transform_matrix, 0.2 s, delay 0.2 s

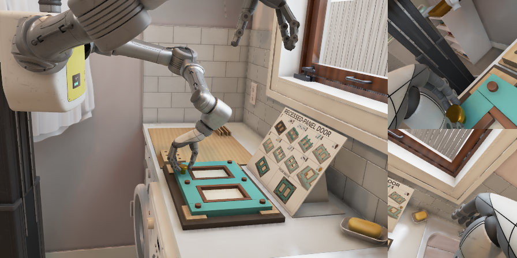R 626 -317 527, 0 0 -100, 99 -11 0, 104, tips 9 -10 133, 25 112 135, 7 113 135, -11 113 131. L 475 37 74, 0 -1 -100, 100 -5 0, 26, tips 15 -30 134, 26 -71 136, 7 -72 136, -12 -65 132. Base. Camera 423 -1147 560, 7 96 -28, 100 -6 5
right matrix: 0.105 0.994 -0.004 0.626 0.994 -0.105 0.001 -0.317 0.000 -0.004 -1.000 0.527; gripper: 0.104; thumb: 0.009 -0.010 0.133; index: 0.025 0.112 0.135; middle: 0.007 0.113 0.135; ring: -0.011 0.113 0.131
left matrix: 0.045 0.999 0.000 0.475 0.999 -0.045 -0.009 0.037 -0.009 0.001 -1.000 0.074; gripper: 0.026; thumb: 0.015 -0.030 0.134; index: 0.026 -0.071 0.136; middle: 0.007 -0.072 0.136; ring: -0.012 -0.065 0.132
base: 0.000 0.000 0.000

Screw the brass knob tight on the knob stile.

right matrix: 0.105 0.994 -0.003 0.626 0.994 -0.105 0.001 -0.317 0.001 -0.003 -1.000 0.527
left matrix: 0.816 0.579 0.003 0.473 0.579 -0.816 0.004 0.034 0.005 -0.002 -1.000 0.074; gripper: 0.011; thumb: 0.016 -0.042 0.131; index: 0.024 -0.063 0.134; middle: 0.007 -0.067 0.134; ring: -0.012 -0.066 0.132
